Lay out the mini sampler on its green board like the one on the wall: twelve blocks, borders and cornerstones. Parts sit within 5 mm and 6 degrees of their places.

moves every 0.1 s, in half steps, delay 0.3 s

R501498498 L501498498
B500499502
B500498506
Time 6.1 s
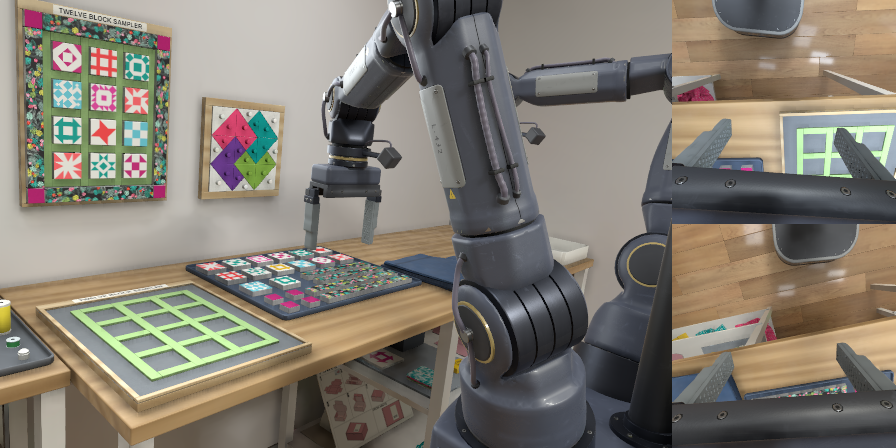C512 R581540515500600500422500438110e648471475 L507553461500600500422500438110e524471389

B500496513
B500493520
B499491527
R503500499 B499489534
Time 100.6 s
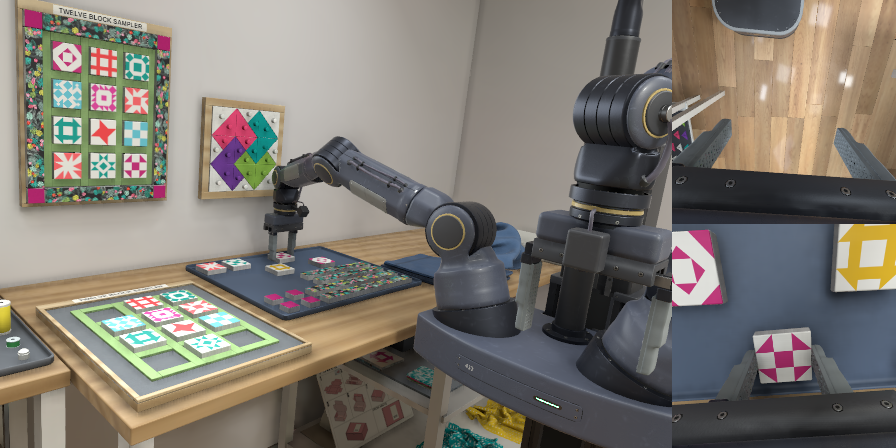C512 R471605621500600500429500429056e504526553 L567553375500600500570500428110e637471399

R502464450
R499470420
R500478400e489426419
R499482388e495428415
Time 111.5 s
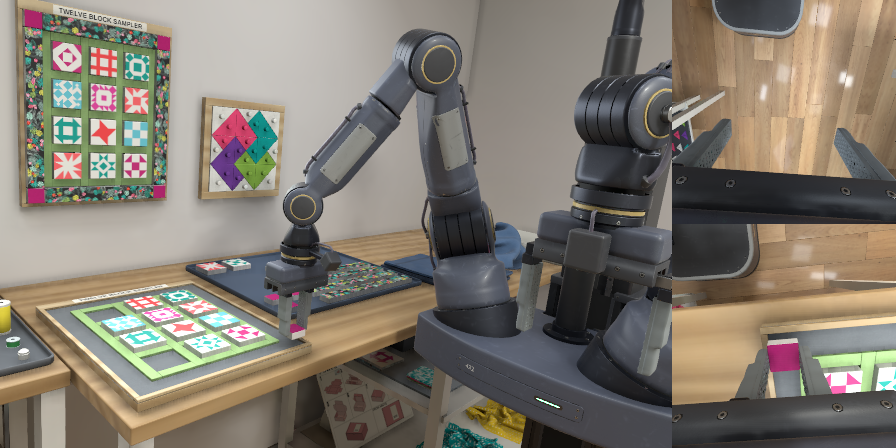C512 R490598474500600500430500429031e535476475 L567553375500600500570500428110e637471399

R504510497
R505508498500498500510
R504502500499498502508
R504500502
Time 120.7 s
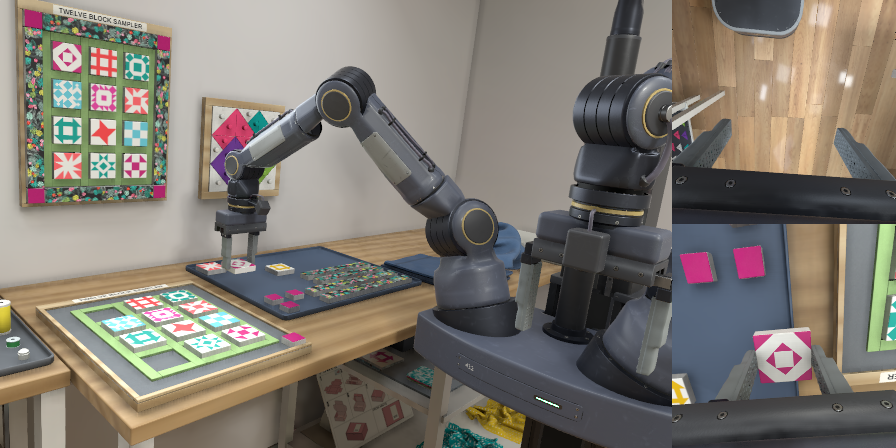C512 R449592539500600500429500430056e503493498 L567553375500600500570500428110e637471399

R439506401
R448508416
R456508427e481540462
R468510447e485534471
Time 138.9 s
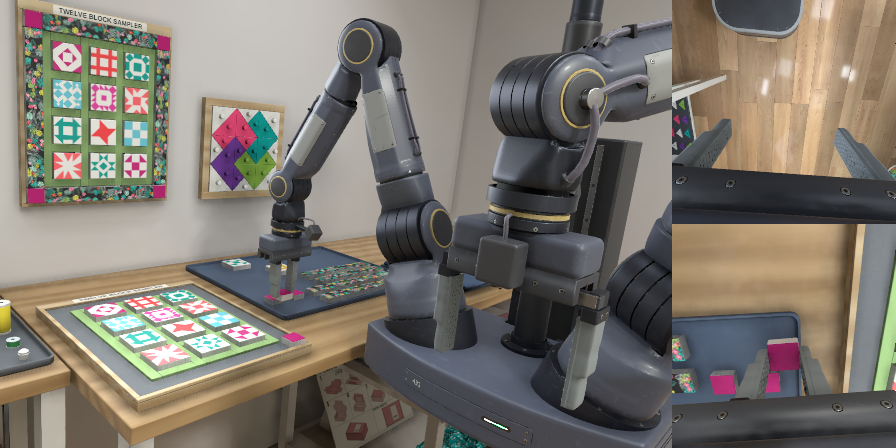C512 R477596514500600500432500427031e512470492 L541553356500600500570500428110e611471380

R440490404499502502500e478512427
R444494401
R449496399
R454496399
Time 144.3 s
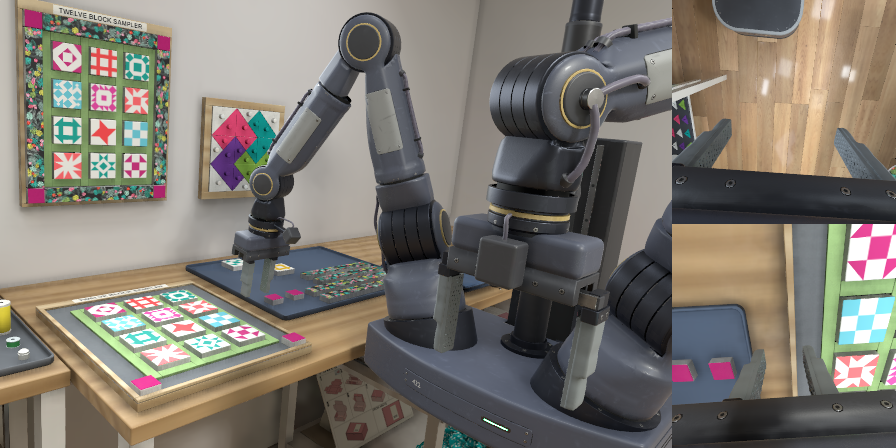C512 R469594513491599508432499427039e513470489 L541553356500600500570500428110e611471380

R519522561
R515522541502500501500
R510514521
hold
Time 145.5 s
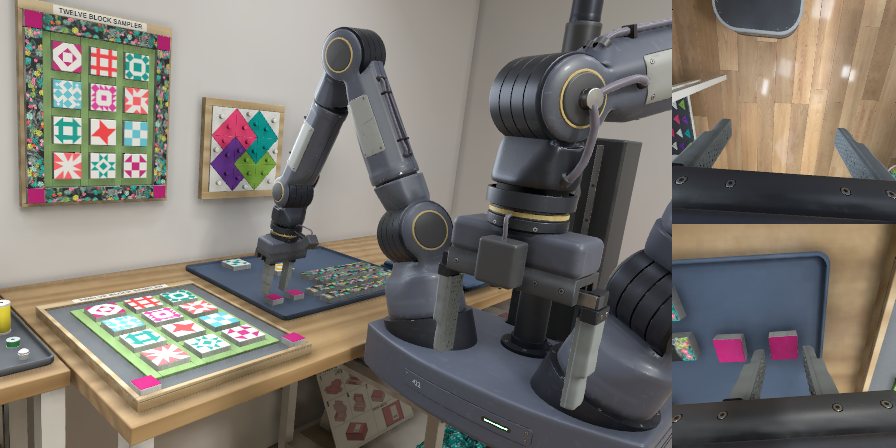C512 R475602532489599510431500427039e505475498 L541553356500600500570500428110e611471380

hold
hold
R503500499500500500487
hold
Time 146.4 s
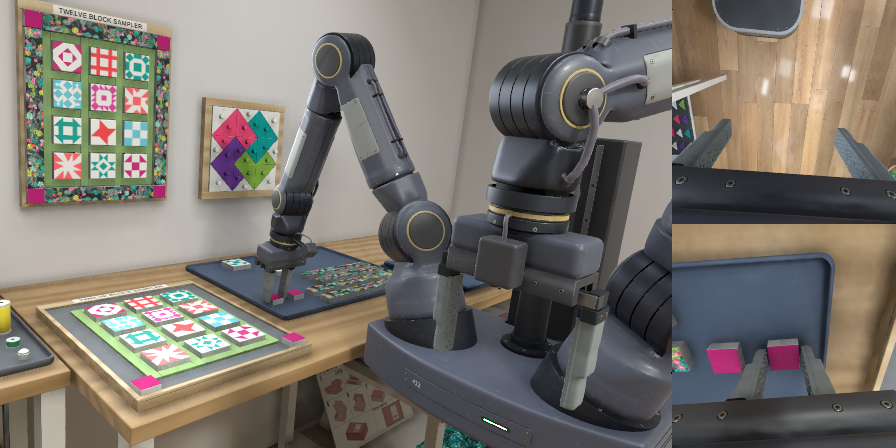C512 R475605532489599510431500428031e502476499 L541553356500600500570500428110e611471380

hold
R502480501
R498462499
R483456489
R461462479
R435470468
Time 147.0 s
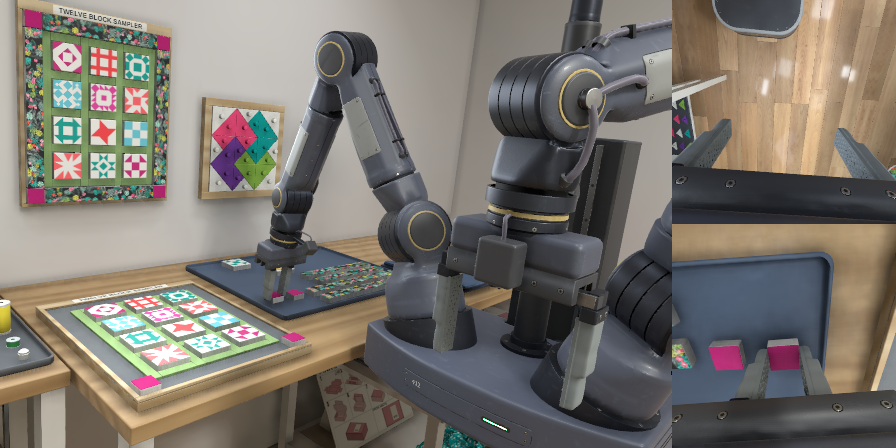C512 R475601532489599510431500428031e505474498 L541553356500600500570500428110e611471380

R416476459
R407482454
R401484451
R401488451
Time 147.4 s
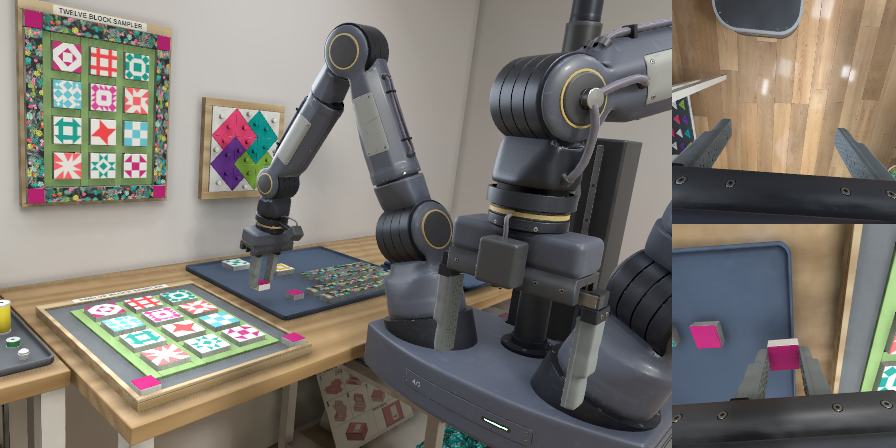C512 R463595526489599511431500428031e505473492 L541553356500600500570500428110e611471380

R401492451
R401494451e446536447
R401494451499502502500
R404496451
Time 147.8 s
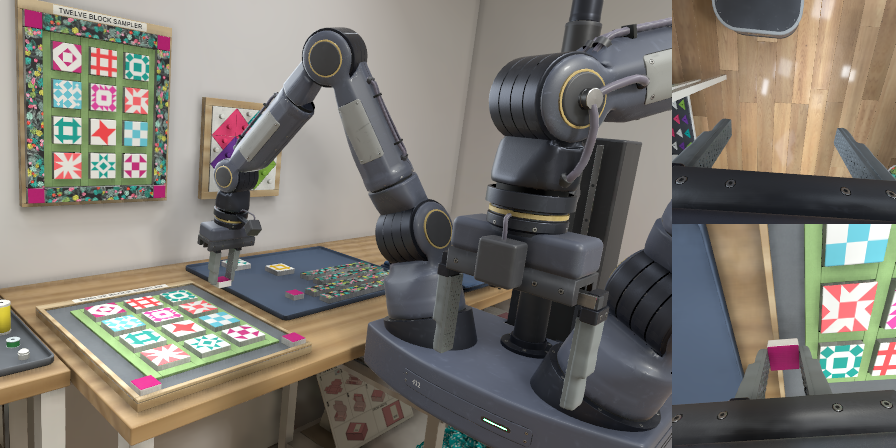C512 R442592516490599511431501428031e495478482 L541553356500600500570500428110e611471380

R403498452
R403500452
R401500451
R405502453
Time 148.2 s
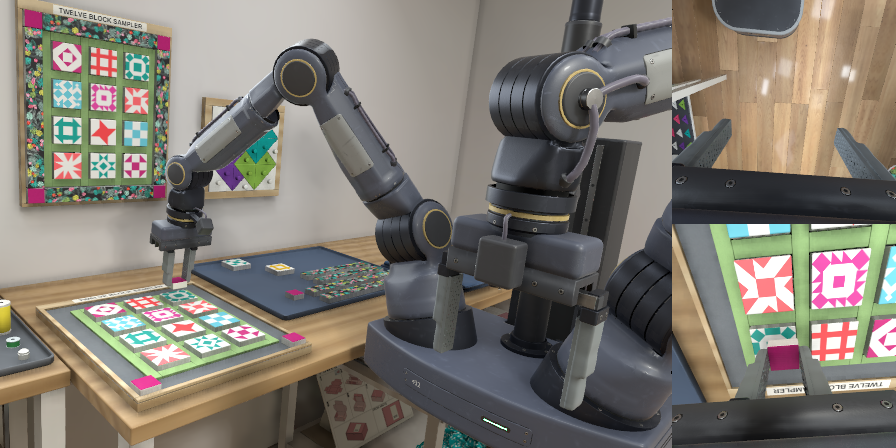C512 R422592506490599511430500428031e485487472 L541553356500600500570500428110e611471381

R401504451
R399506452
R404508455
R414508458
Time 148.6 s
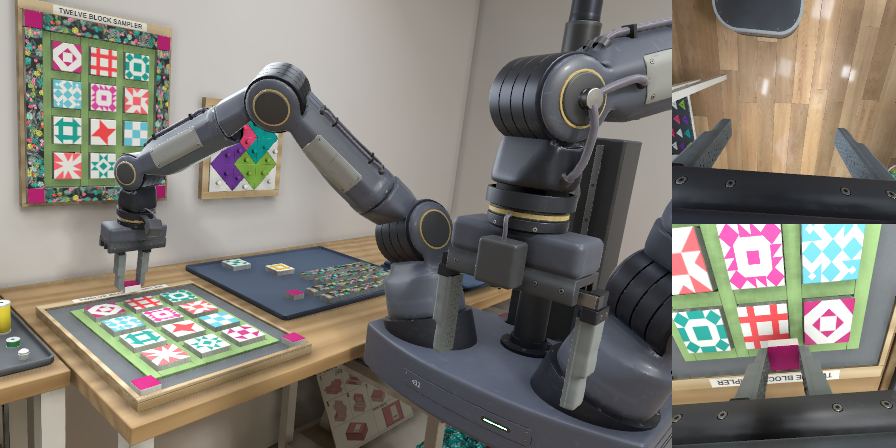C512 R401593496490599511430500428031e474500467 L541553356500600500570500428110e611471381

R428510465
R448512474
R466514483
R483508489
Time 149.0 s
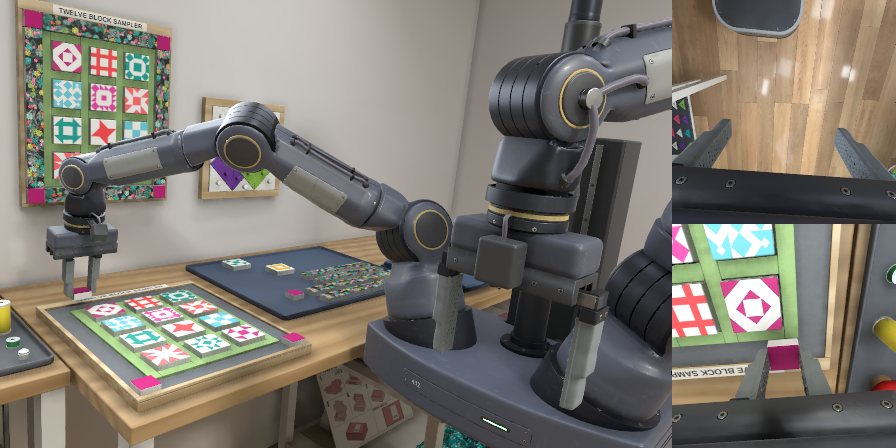C512 R383595488490599511430501428031e464517468 L541553356500600500570500428110e611471381

hold
hold
hold
hold
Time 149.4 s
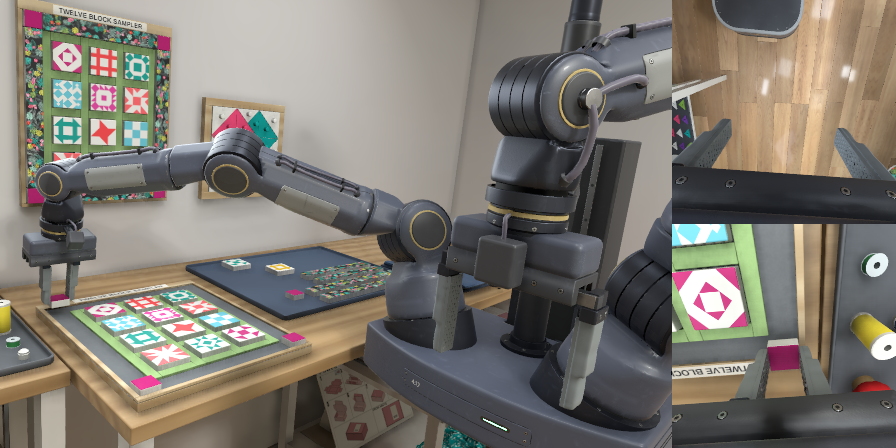C512 R378598485489599510430500428031e461524469 L541553356500600500570500428110e612471381

hold
R503494499
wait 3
R504508502
R504518502
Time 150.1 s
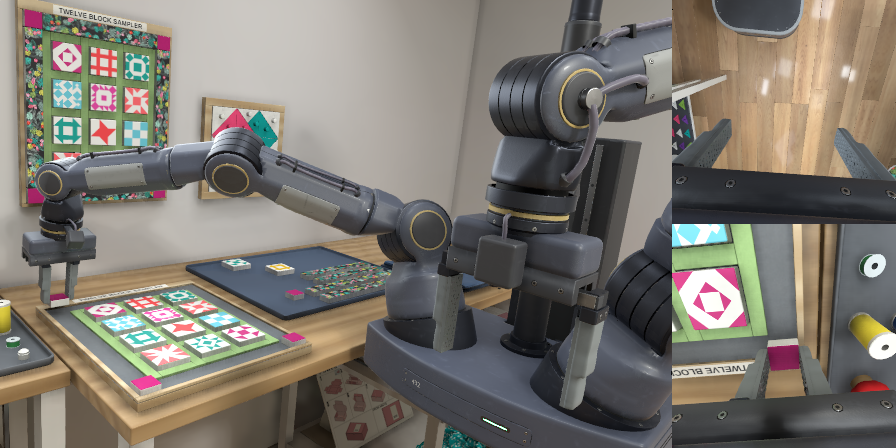C512 R378597485489599510430500428031e461524469 L541553356500600500570500428110e611471381

R504520502
R502512501
R499508502
R497506501500500500510
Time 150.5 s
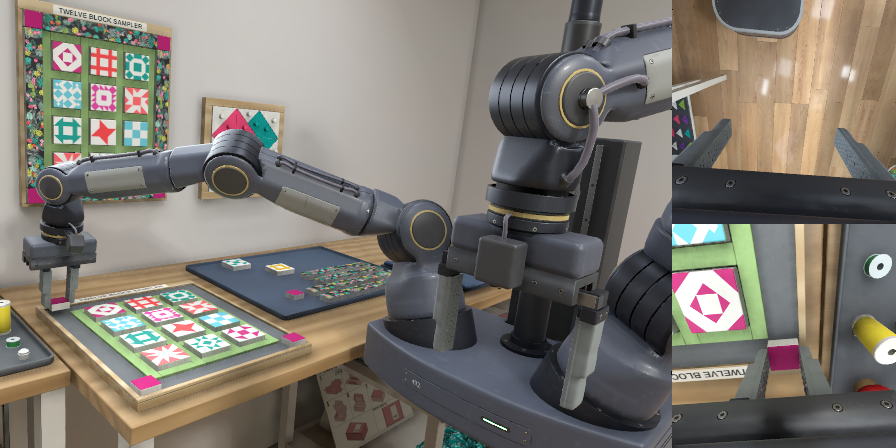C512 R379600485489599510430500428031e461525469 L541553356500600500570500428110e611471381

R499502502500500500508
hold
hold
hold
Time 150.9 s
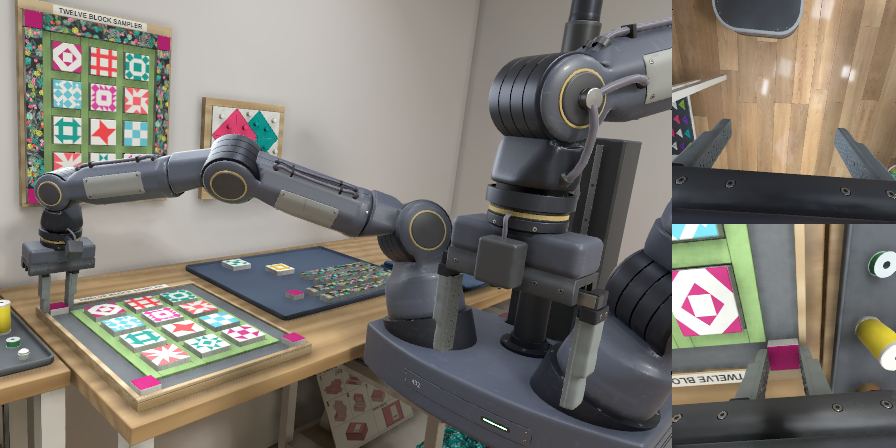C512 R378602485489599510430500428031e460527470 L541553356500600500570500428110e611471381

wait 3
R503482499
R506466501
R523460511
R548468526498502499500
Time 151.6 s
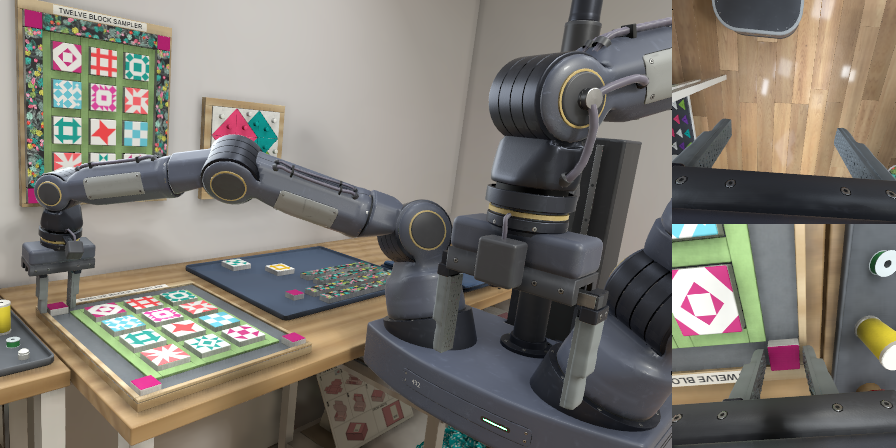C512 R378602486489599510430500428039e461526470 L541553356500600500570500428110e611471381

R574476539e537418485
R592482548497500496500
R602486550497500496500
R605488554497502496500
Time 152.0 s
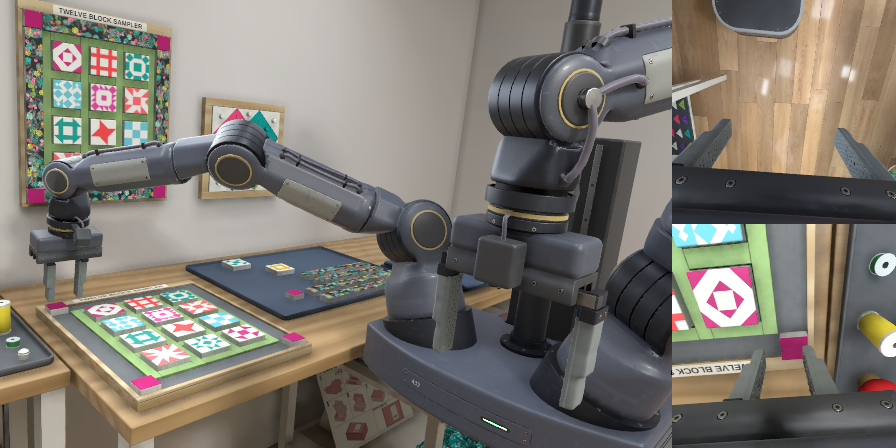C512 R384595489490599510430500429039e466514468 L541553356500600500570500428110e611471381

R605492554497502496500
R604494556
R604496556498500495500
R605496554498502495500
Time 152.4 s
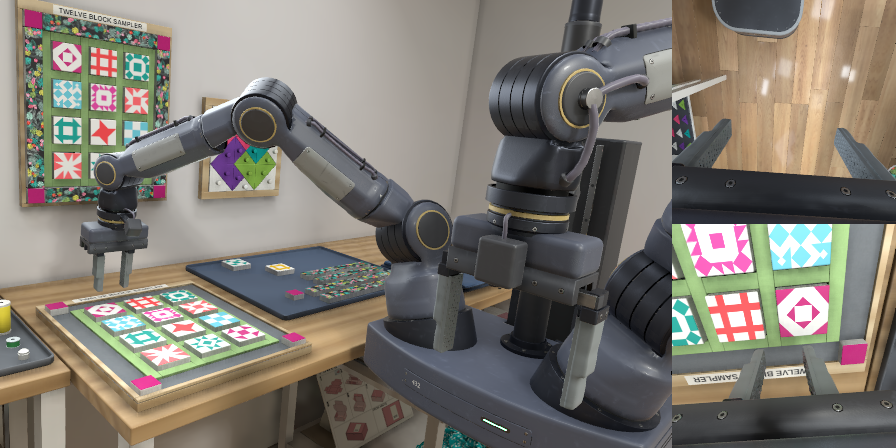C512 R404593499491599508429499429039e476497471 L541553356500600500570500428110e611471381

R603496553497502496500e542456532
R605498554497502496500
R603500553497500496500
R602500555497500496500
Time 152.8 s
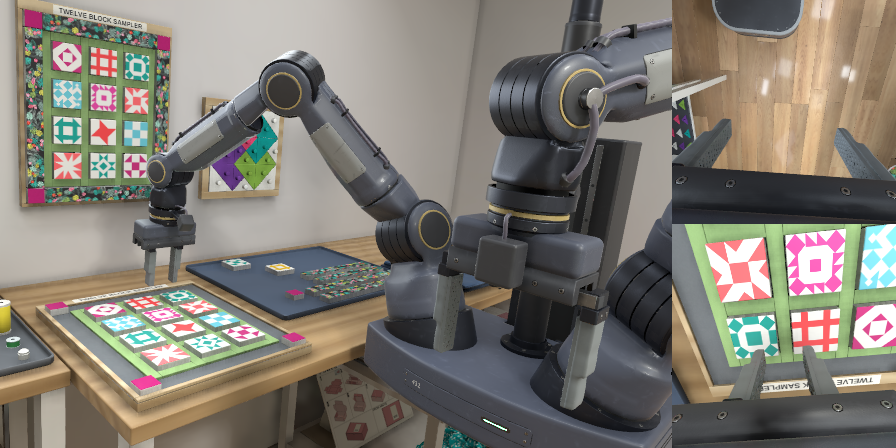C512 R425592510494600506429500430039e485486478 L541553356500600500570500428110e611471381

R602502555497502496500
R604504556497502496500
R601506554497500496500
R602506555497500496500
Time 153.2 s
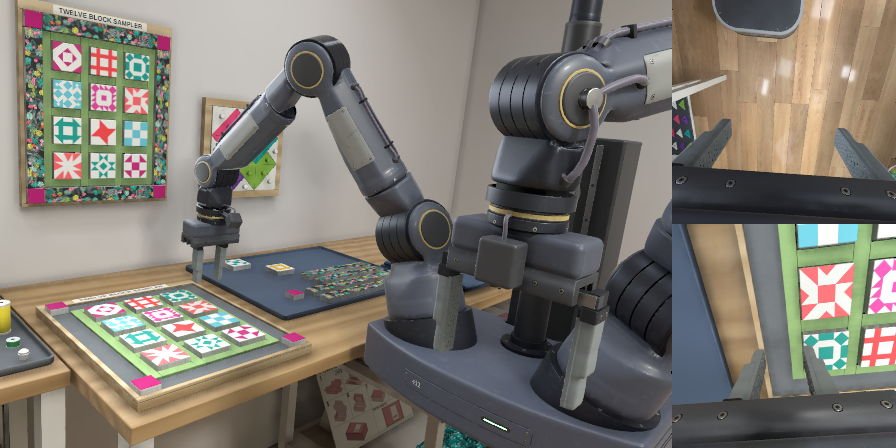C512 R446593522495600504429500430039e495479487 L541553356500600500570500428110e611471380

R601510552497502496500
R601514552497502496500
R591516547
R574516541499500497500
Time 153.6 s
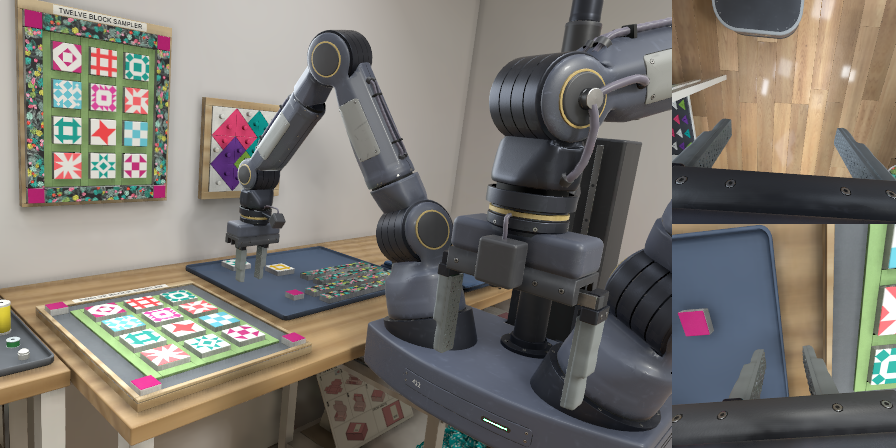C512 R466594533498600502428500430039e503475496 L541553356500600500570500428110e611471380

R555520529499500497500
R535522519
R518514509
hold
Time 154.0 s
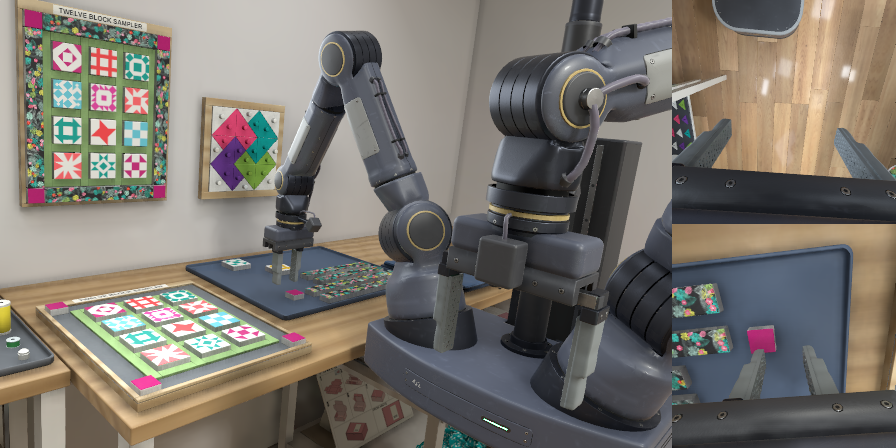C512 R483598542499600501428500430039e503476501 L541553356500600500570500428110e611471380

hold
R502498501
R502500501
R502508501
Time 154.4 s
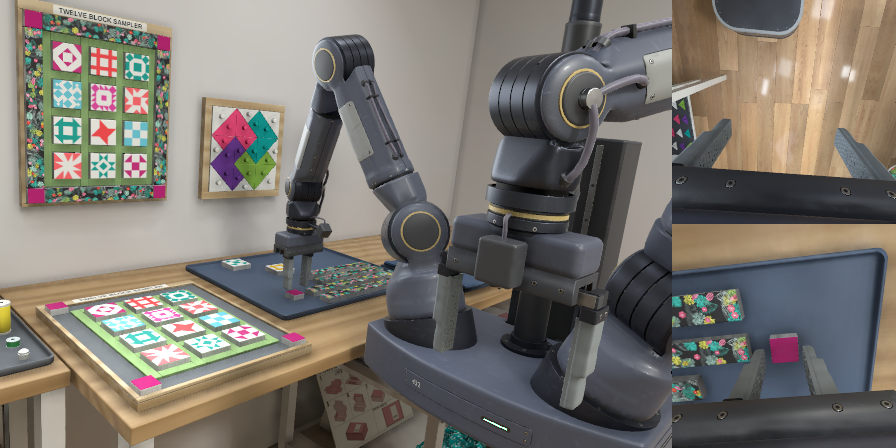C512 R486600543500600500428500430039e502477502 L541553356500600500570500428110e611471380

R500518500
R500522500
R502520501
R504512502
hold
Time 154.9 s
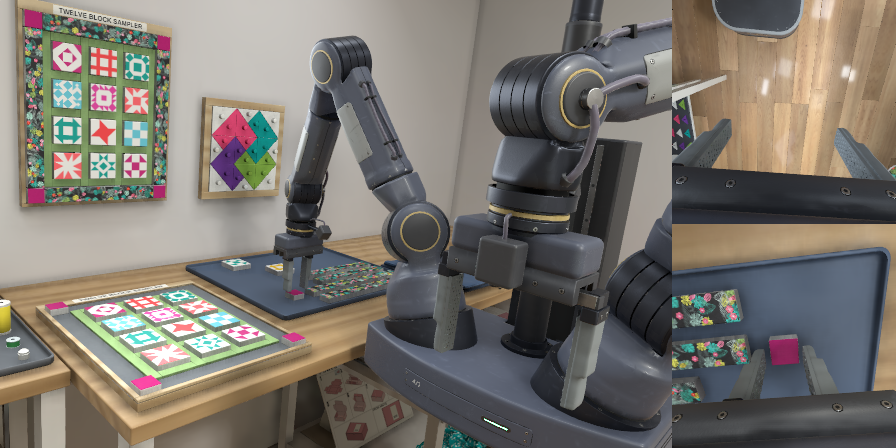C512 R486603543500600500428500431039e499479503 L541553356500600500570500428110e611471380

hold
R502498501500500500487
hold
hold
